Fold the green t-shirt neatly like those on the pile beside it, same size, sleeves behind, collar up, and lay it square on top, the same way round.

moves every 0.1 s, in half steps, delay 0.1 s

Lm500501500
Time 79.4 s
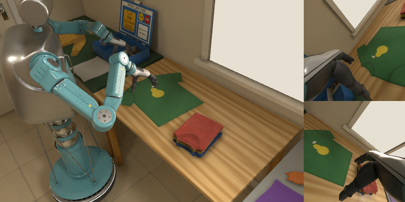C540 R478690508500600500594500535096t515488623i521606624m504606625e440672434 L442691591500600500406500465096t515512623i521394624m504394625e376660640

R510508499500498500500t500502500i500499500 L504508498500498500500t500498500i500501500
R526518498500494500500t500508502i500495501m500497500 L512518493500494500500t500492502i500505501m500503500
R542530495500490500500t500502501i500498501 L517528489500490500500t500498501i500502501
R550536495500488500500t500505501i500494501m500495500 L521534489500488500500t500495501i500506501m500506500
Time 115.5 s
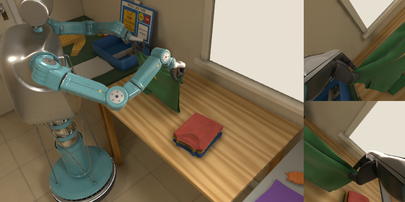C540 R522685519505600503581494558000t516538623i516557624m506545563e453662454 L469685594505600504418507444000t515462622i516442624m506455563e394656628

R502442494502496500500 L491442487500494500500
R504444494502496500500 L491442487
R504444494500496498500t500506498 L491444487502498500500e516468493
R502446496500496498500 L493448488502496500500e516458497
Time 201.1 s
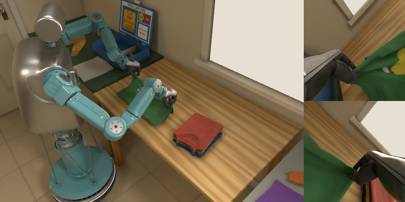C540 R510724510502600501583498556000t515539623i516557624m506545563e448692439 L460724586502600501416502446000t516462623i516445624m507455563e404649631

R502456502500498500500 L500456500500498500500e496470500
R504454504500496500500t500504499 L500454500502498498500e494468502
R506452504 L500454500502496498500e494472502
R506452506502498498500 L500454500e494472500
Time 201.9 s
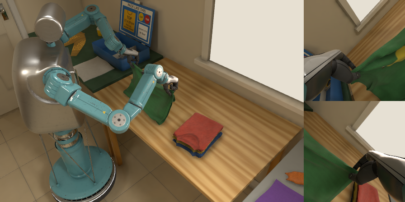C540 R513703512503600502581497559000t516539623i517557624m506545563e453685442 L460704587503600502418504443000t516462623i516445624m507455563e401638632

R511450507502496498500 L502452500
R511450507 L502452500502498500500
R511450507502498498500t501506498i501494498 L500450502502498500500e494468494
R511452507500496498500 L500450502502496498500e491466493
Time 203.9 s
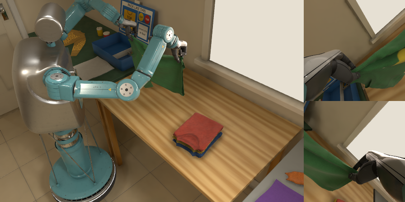C540 R525660521506600506573492568000t516539623i516556624m506545563e465658461 L463660588506600505425508434000t515462623i516445624m507455563e395616627

R508478505500498498500 L504476500500496498500
R506480506 L502480500
R504488504500498500500 L500488500
hold
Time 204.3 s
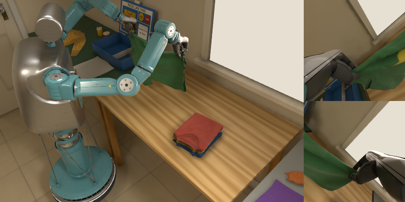C540 R526655522507600506572491569000t516539623i516556624m506545563e466654464 L463655588506600506427509432000t515462623i516445624m507455563e395614625

hold
hold
hold
hold
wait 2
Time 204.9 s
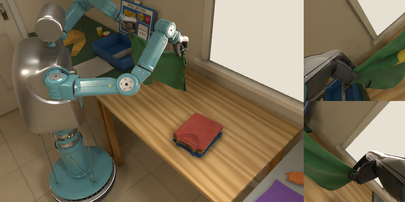C540 R526655523507600506572491569000t516539623i516556624m506545563e466654465 L463655588506600506427509432000t515462623i516445624m507455563e395614625

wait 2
R502500498 L500500502
R504500498 L498500504
R504500498 L496500504
R502500498
L498498502
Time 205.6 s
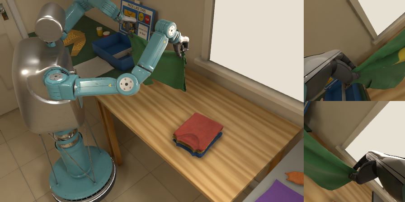C540 R527655522506600506572491569000t516539623i516556624m506545563e466653465 L463655589506600506427508432000t515462623i516445624m507455563e395614626

R502500498
L500500500
hold
hold
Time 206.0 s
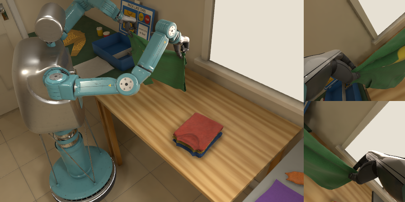C540 R527655522506600506572491569000t516539623i516556624m506545563e466653464 L463655589506600506427509432000t515462623i516445624m507455563e394614626

hold
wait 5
R500508500 L500508500
R500518500 L500518500
R500524500500500502500 L500524500
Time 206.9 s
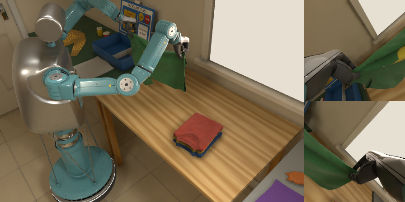C540 R527657522506600506572492569000t516539623i516556624m506545563e466654464 L463656589506600506427509432000t515462623i516445624m507455563e395615626

R500524500 L500524500500500502500
R500526500 L498526500
R500526498498500500500 L500528500498500502500
R500528498 L500528502e502508504
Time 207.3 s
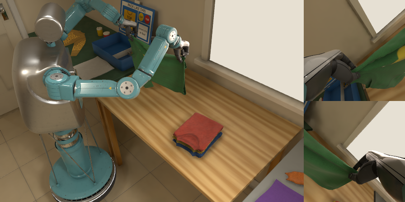C540 R527662522506600506572492569000t516539623i516556624m506545563e465657463 L463662589505600506427508432000t515462623i516445624m507455563e396617627

R498528498498500502500 L498528500e502506502
R494528494 L494526494e502506502
R489528489 L489528489
R483526483e494520468 L483528483498500502500
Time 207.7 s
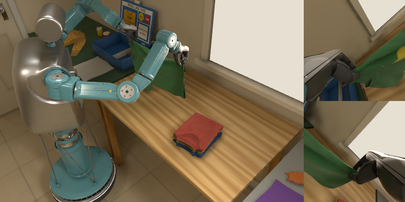C540 R526668521505600504572494569000t516539623i516556624m506545563e465661462 L462668589505600505427507432000t515462623i516445624m507455563e396619628

R478528477498500502500 L477528480
R474528476 L474526476
R474528478 L476528476498500502500
R476528478498500502500 L476528478
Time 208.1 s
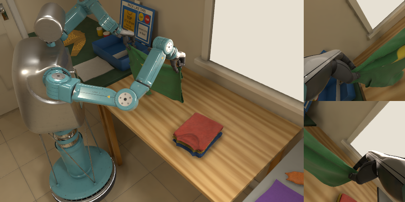C540 R522674516504600503572495569000t516539623i516556624m506545563e463666455 L457674584504600504427506432000t515462623i516445624m507455563e398620627

R478528477 L476528478498500502500
R476528478498500502500 L476528478498500502500
R476528476498500504500 L476528478498500502500
R476528476 L476528476498500504500
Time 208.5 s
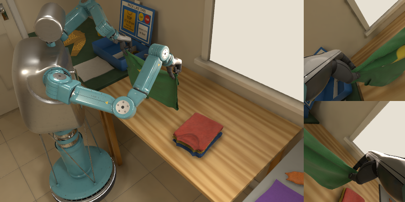C540 R516681511503600502572497569000t516539623i516556624m506545563e460672446 L452680579503600502427504432000t515462623i516445624m507455563e400623626

R476528478498500502500 L474528476498500504500
R474528476496500502500 L474528476498500502500
R474528476496500504500 L474528476496500502500e511504487
R476526476 L476528476496500504500
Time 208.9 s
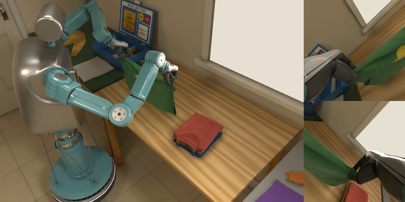C540 R511686506501600500572499569000t516539623i516556624m506545563e457675441 L447686574501600501427502432000t515462623i516445624m507455563e403624624

R476526478498500504500 L476526478
R476526478 L476526478498500502500
R476528478496500502500 L476526478496500502500
R478526477496500504500 L477526480496500504500
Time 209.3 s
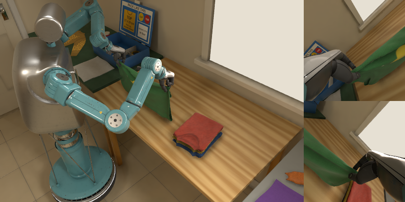C540 R506692501499600499572501569000t516539623i516556624m506545563e453678435 L442692569499600499427499432000t515462623i516445624m507455563e406626621

R479526479 L479526479
R479524479498500502500 L479524479498500502500
R479524479496500502500 L479522479498500502500
R481522481496500504500 L481522481496500504500
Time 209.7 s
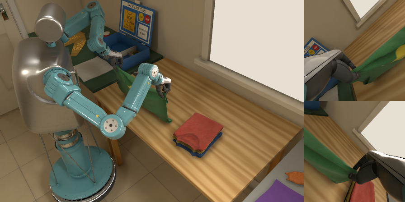C540 R501697497498600497572504569000t516539623i516556624m506545563e449680429 L437697564497600497427496432000t515462623i516445624m507455563e409628618

R483522481 L483522483
R483520483498500504500 L483522483498500502500
R483520483 L483520483498500502500
R483518485496500502500 L483518485496500504500
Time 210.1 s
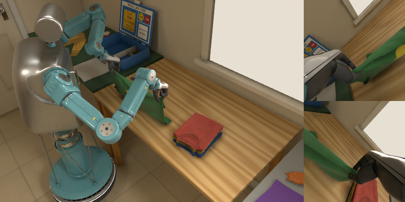C540 R497702493495600495572507569000t516539623i516556624m506545563e445681424 L433702560495600495427493432000t515462623i516445624m507455563e412632615

R485518485496500502500 L485516485
R487516487 L485516487498500502500
R487514487498500502500 L487516487498500502500
R487514489498500502500 L489514489
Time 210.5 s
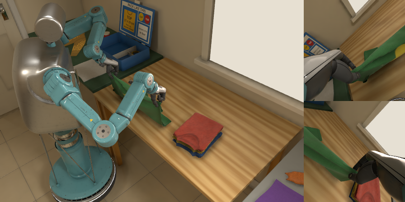C540 R494705490494600493572509569000t516539623i516556624m506545563e442680421 L430705558493600494427491432000t515462623i516445624m507455563e413634613

R489512491498500502500 L489512491498500502500
Rt500506498
hold
R500500500
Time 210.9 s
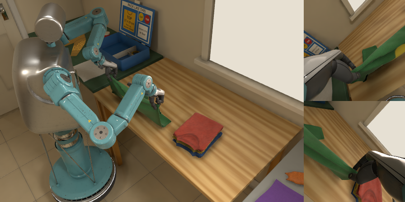C540 R493707488493599492572510569000t516539623i516556624m506545563e441680419 L428707556492599493427489432000t515462623i516445624m507455563e415636611

L500500500
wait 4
R504500504 L504500506e496492502
R511500509 L511500511
R513500513 L515500515
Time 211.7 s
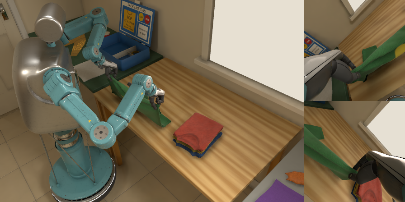C540 R493707489493599492572511569000t516539623i516556624m506545563e441680419 L428707556492599493427489432000t515462623i516445624m507455563e414635612

R515502515 L517500517
R515502515 L519500517
R517502517 L521500519
R519504519 L521500521
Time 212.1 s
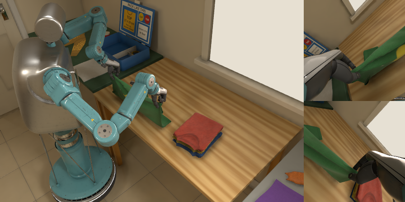C540 R496707492493599492572511569000t516539623i516556624m506545563e444682424 L432707560492599493427489432000t515462623i516445624m507455563e412635616

R519506519 L521502521
R517506517 L522502523
R517506517 L521502521
R519508517 L521502521
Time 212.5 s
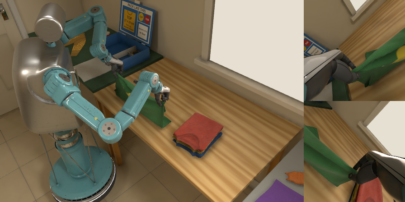C540 R500708495492599492572511569000t516539623i516556624m506545563e446683428 L436707564492599493427489432000t515462623i516445624m507455563e411635619

R519512519 L521502521
R519514517 L521506521
R517516517 L521512521
R515518515 L519516519
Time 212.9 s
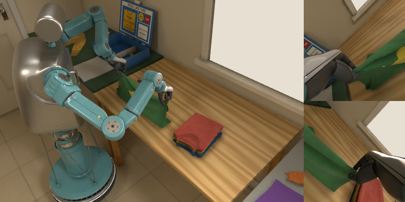C540 R504711499492599492572511569000t516539623i516556624m506545563e449685432 L441708568492599493427489432000t515462623i516445624m507455563e409636622

R515520515 L517518517
R515520513 L515520515e498508504
R513520511 L515522515e498506504
R511518509 L513520513
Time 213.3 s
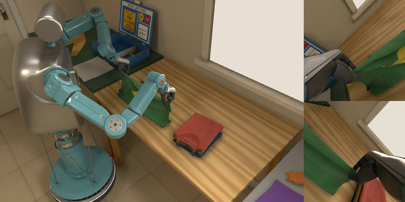C540 R507715502492599492572511569000t516539623i516556624m506545563e450686436 L445712572492599493427489432000t515462623i516445624m507455563e408639624

R509518509 L511520511
R507516510 L511518509
R506514506 L509514507
R504508502 L504508506
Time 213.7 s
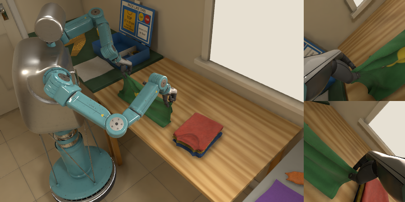C540 R509718504492599492572511569000t516539623i516556624m506545563e450688439 L447716575492599493427489432000t515462623i516445624m507455563e408641625

hold
hold
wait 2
R496494496 L493496492
R491488491 L485492487
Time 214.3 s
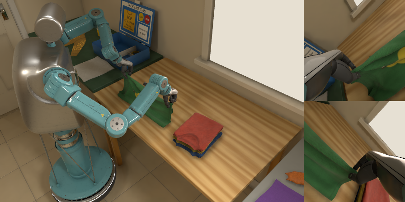C540 R509719504493599492572511569000t516539623i516556624m506545563e450688439 L448717575492599493427489432000t515462623i516445624m507455563e408641625

R489486487 L481490483
R489486487 L481492483
R489488491 L483492485
R493490492 L485494485
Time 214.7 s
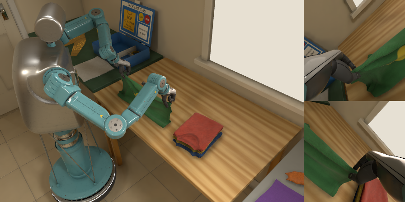C540 R507717502493599492572510569000t516539623i516556624m506545563e449687436 L444715572492599493427489432000t515462623i516445624m507455563e409641624

R498496494 L487496489
R500500498 L491498493
R504508506 L498500498
R509514509 L502506502
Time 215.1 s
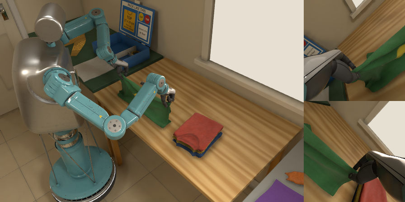C540 R507716501493599492572511569000t516539623i516556624m506545563e449687436 L442715570492599493427489432000t515462623i516445624m507455563e409640623

R513518513 L509514507
R515522515498500502500 L513520513
R517526517 L515524517
R517526517 L517526519498500500500e495510510
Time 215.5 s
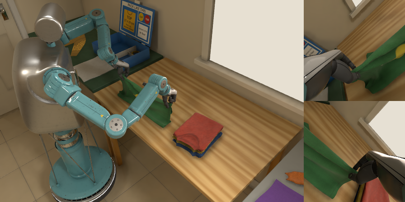C540 R509720504492599492572511569000t516539623i516556624m506545563e450688439 L443717571492599493427489432000t515462623i516445624m507455563e409642623

R517524515 L519528519498500502500e496510506
R515524513498500500500 L519528517
R515522513 L517526517498500502500
R513522513498500502500 L515524515
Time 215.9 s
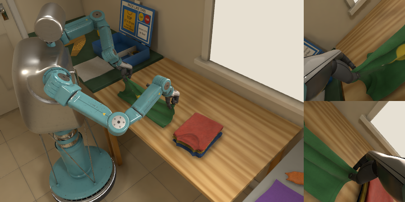C540 R513726507491599491572513569000t516539623i516556624m506545563e452690444 L448724575491599492427488433000t515462623i516445624m507455563e408646625

R513522513498500502500 L515522515498500500500
R513522513498500502500 L515524515498500502500
R513520513498500502500 L515522515498500502500
R513520513496500502500 L515522513496500502500
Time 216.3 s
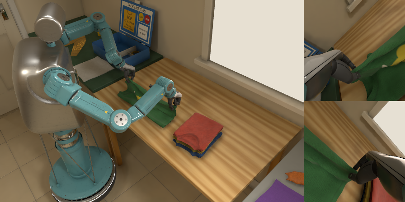C540 R515730510489599490571515569000t516539623i516556624m506545563e453690448 L450728578489599491427486433000t515462623i516445624m507455563e408648626

R513520513496500502500 L513522513496500502500
R513518513496500502500 L513520515496500502500
R513518511496500502500 L515520515498500502500
R513518511498500502500 L515520513496500504500
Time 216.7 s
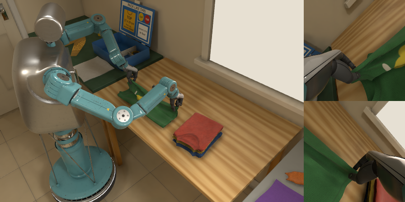C540 R518734512487598487571519568000t516539623i516556624m506545563e455690455 L454733581487598488428482433000t515462623i516445624m507455563e407652628

R513516511498500502500 L513518511496500504500
R513516511496500504500 L513516511496500502500
R513512511 L511514511496500502500e500502500
R511510511496500502500 L513512513496500504500
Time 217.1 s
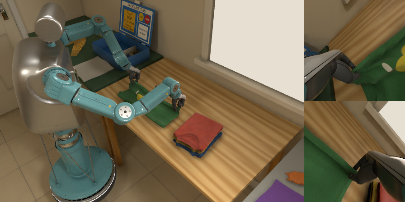C540 R521738515484598485570522568000t516539623i516556624m506545563e456688461 L456737584484598485428479434000t515462623i516445624m507455563e407654628

R511508511496500502500 L513508511
R511508511496500502500 L511510511496500502500
R511508511496500502500 L511508511496500502500
R511504509498500502500 L511506511496500504500
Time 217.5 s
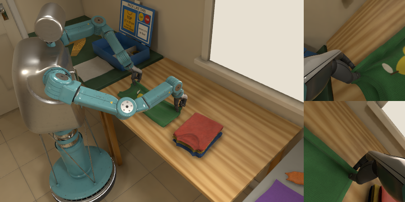C540 R523739517483597483570525567000t516539623i516556624m506545563e457687466 L459739586482597483429476434000t515462623i516445624m507455563e407654628

R509504509498500502500 L511504509
R507504508498500502500 L509502507498500502500
R504502504 L504500504
L502500502
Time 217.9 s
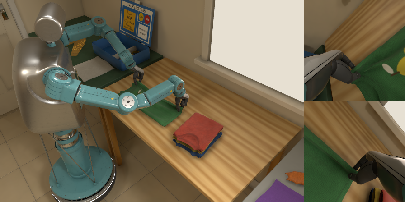C540 R525740519481596481569527567000t516539623i516556624m506545563e459685471 L461740588480596482429473435000t515462623i516445624m507455563e406655628

hold
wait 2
Rt500504499i501496499 Lt500496499i500503499m500500502
R500500502i500497499 Lt500502500i500498500m500501504
R502500504t500501500i500499500m500500502 L502500502t500506501i499494501m500501509
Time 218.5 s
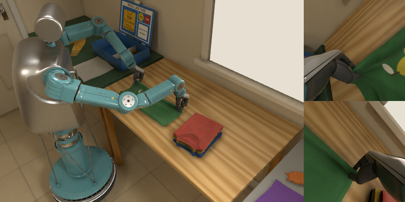C540 R525740519481596481569527567000t516539623i516556624m506545563e459684472 L461740588480596481429473435000t515462623i516445624m507455564e406655628

R504500506t499497500i499502500m500499507 L504500506t500506501i499494501m500501506
R506500506t499491501i499508501m500500507 L506500506t500508501i499492501
R506500506t499494501i499505501m500499505 L506500506t500504500i500496500m500500502
R506500506t500491501i499508501m500500502 L506500506t500507500i500494500
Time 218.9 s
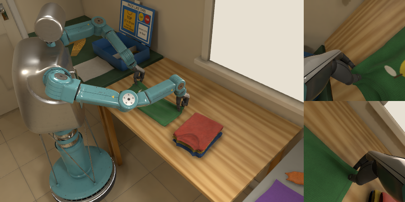C540 R526740520481596481569527567004t515534624i516561625m506544569e459683474 L462740589480596481429473435007t515469624i515437625m507457570e406655628

R507498508t501497500i500502500m500500502 L507498508t500502500i500498500m499500502
R509496507t501493500i500507500m500500502 L509498507t500507500i499493500m499500502
R509496507t500499500i500501500m500500502 L509496507t500502500i500498500m500500502
R509496509t500495500i500506500m500500502 L509496507t500507500i500493500
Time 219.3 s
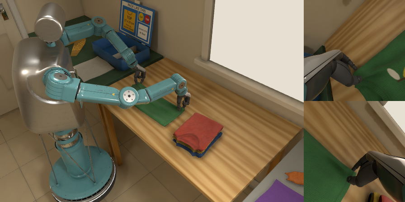C540 R527740521481596481569527567013t515527625i515567626m507544571e460681477 L463739590480596481429472435015t515474624i515432625m506457573e406655628

R511494511t500499500i500501500m500500502 L511494509t500502500i500498500
R513488509t500493500i500507500 L511490511t500507500i500493500
R511484509t500498500i500501500m500500501 L511484509t500502500i500498500
R509478507t500493500i500506500 L509476509t500505500i500495500
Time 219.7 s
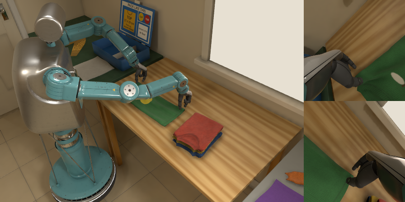C540 R530738523481596481569527567019t515523625i515571626m507544574e460677482 L465738592480596481429472435023t515479624i515427625m507457574e406655629

R507472508t500499500i500501500 L507472508t500502500i500498500
R504468506t500494500i500506500 L506468506t500504500i499497500
R504466504 L504466504i500498500e498476502
R504470502 L502470502
